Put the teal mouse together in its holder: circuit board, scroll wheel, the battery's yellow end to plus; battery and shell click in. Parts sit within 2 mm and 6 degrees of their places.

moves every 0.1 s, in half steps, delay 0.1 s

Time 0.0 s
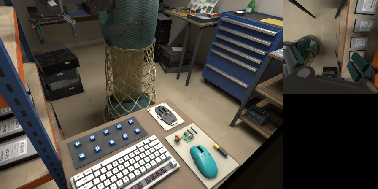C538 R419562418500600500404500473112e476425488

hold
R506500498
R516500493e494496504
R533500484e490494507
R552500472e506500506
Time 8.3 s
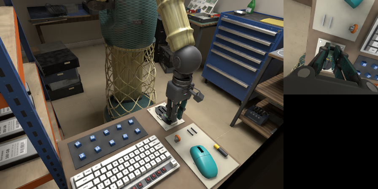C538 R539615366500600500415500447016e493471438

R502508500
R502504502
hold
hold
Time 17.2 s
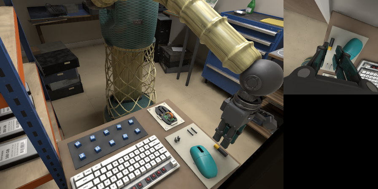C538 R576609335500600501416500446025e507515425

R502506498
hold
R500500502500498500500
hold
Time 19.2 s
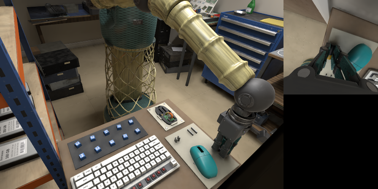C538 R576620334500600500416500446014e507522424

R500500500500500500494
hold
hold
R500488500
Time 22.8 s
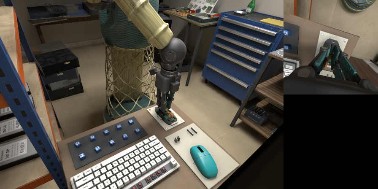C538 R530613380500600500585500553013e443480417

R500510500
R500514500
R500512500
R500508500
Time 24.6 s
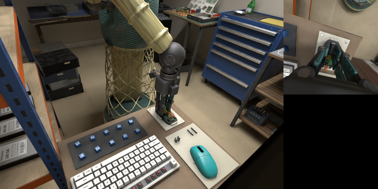C538 R530616380500600500585500553021e444481416

R502486502
R502484502
R500488500
hold
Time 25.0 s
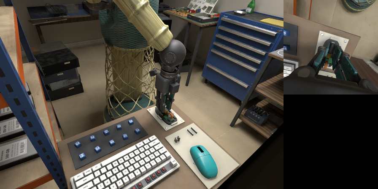C538 R530613380500600500585500553021e443480416

hold
R500500500500500500480
hold
hold
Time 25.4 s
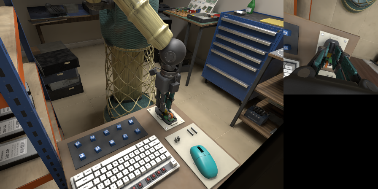C538 R530613380500600500585500553013e443480416

hold
hold
R500506502
R500512502
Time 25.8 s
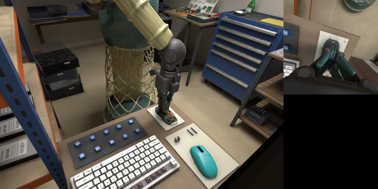C538 R530614380500600500585500553000e443480416

R500516500
R500518500
R500524500
R500524500
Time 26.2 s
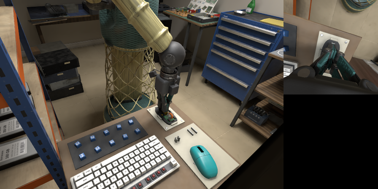C538 R530616381500600500585500553000e444481416

R500528500e503520492
R500530500
hold
hold
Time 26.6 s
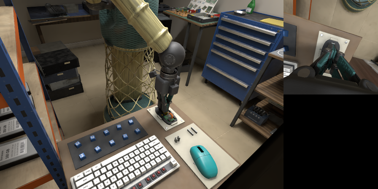C538 R530616381500600499585500553000e444482416

R500520500
R500506500
R502480498
R503452492500500500540
R512446475500502500540
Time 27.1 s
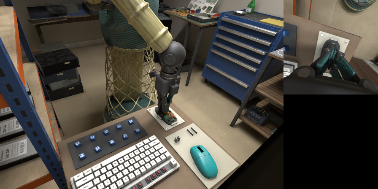C538 R530611379500600500585500553000e443479417

R523460456500506500540
R535484433500510500540
R544498417500512500529
R545500408500514500500
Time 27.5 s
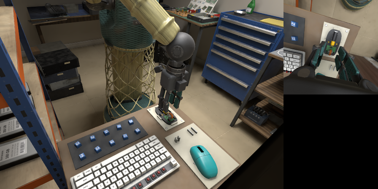C538 R536606368500600500588500548049e448484415

R545500408498516500500
R547500408498516500500e555562482
R549500406498516500500
R547502406498516500500
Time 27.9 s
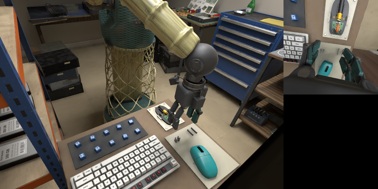C538 R546606348500600501593500538070e460498411

R546502410498516500500
R542502417498512500500
R537506429496508500500
R527514452
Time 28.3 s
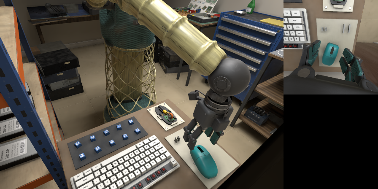C538 R556606329499600501596500528070e477516410

R516518471
R507516485498500498500
R502512496
R500506498
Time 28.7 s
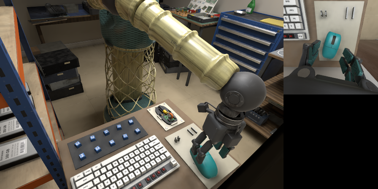C538 R559610323500600501596500527070e482523411

R500502500
hold
hold
R500506500
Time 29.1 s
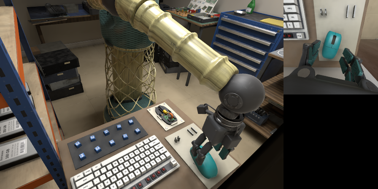C538 R559610323500600500596500527070e482523411

R500516500
R500528502
R500534500
R500530500
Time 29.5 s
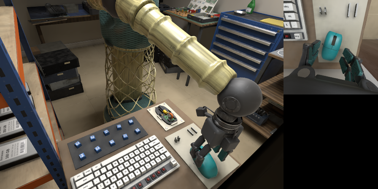C538 R559615323500600500596500527070e482527410

R500522500
R500516502
R500510502
hold
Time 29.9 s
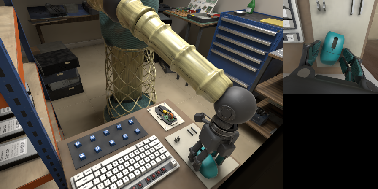C538 R559620323500600500596500527070e483529410

hold
R500498500500502500482
hold
hold
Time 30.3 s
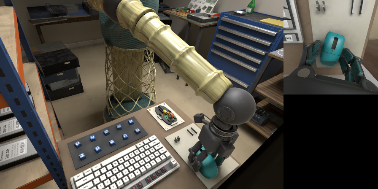C538 R559620323500600500597500526064e483529410

hold
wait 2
R500500500500500500495
hold
hold
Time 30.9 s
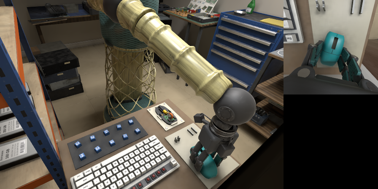C538 R559620323500600500597500526055e483529410

hold
hold
R500490502
R500476502
R500454502
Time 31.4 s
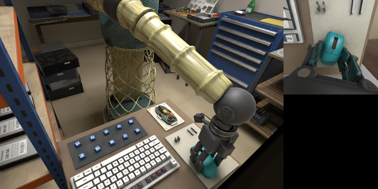C538 R559619323500600500597500526055e482527410

R498442506500506500500
R489444521500526500500e470438498
R481458536500548500500e458426499
R475476546500566500500e460424503
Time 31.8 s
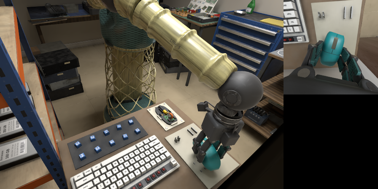C538 R557606327500600499600500506055e476514411

R476492550500582500500
R478498552502588500500
R476498550502590500500
R475498548500590500500
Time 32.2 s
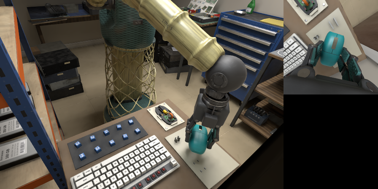C538 R551606338500600500583500444055e471498414

R475498548500590500500
R478498550502590500500
R478498550502588500500
R478498550500588502500
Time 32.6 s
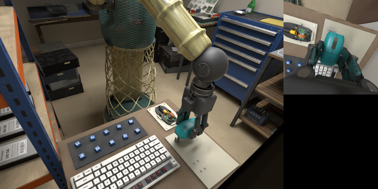C538 R546606349501600500528500404055e472484420

R476498550500590502500
R478498550502590500500
R477498548502588500500
R476498550500588502500
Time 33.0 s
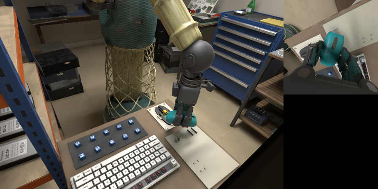C538 R541606359501600500468500405055e479472430

R476498552500586502500
R474498558500574500500
R472502558500556500500
R477510544502532500500
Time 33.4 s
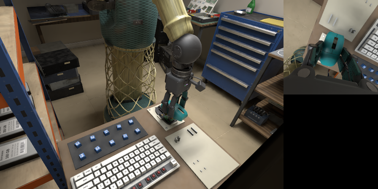C538 R535606371500600499420500440055e486462441

R488516527
R495516512
R498512506500500500500
hold
